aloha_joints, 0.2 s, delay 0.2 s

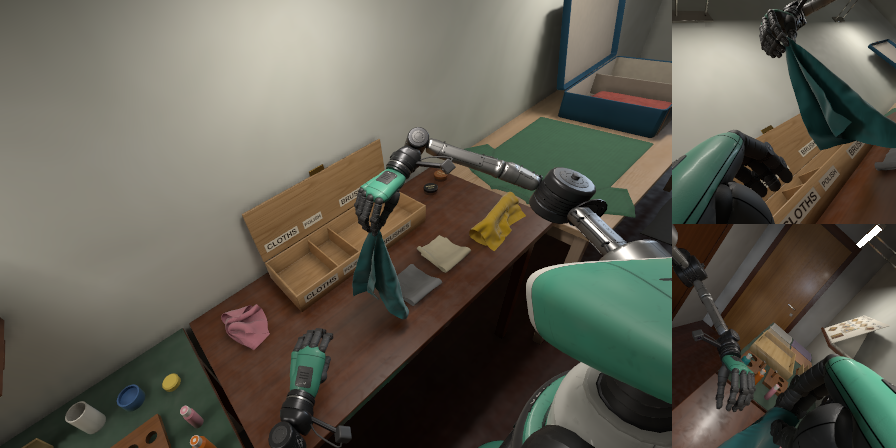R joints 103 35 -75 67 142 -77 -62, 549 -51 1154, -4 42 -91, -10 90 42, 0, tips 16 45 122, 21 57 125, 5 56 124, -12 53 122, -27 55 109. L joints 18 68 -28 111 165 -23 -103, 511 170 938, 47 -61 -64, -40 50 -77, 40, tips 15 -20 124, 21 -74 126, 4 -74 125, -12 -75 122, -28 -76 109. Torso joints 236. Base. Camera 97 329 1692, 65 -40 -65, -62 -77 -15
[0.309, 1.191, -0.492, 1.932, 2.877, -0.395, -1.791, 0.41, 0.015, -0.020, 0.124, 0.021, -0.074, 0.126, 0.004, -0.074, 0.125, -0.012, -0.075, 0.122, -0.028, -0.076, 0.109, 1.802, 0.614, -1.315, 1.172, 2.474, -1.346, -1.076, 0.00, 0.016, 0.045, 0.122, 0.021, 0.057, 0.125, 0.005, 0.056, 0.124, -0.012, 0.053, 0.122, -0.027, 0.055, 0.109, 0.236, 0.000, 0.000, 0.000]

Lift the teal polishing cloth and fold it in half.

[0.309, 1.191, -0.492, 1.932, 2.877, -0.394, -1.791, 0.42, 0.015, -0.019, 0.124, 0.021, -0.075, 0.126, 0.004, -0.073, 0.125, -0.012, -0.075, 0.122, -0.028, -0.077, 0.109, 1.809, 0.701, -1.333, 1.319, 2.402, -1.166, -0.925, 0.00, 0.017, 0.057, 0.116, 0.020, 0.048, 0.121, 0.005, 0.053, 0.122, -0.012, 0.054, 0.122, -0.027, 0.055, 0.109, 0.236, 0.000, 0.000, 0.000]
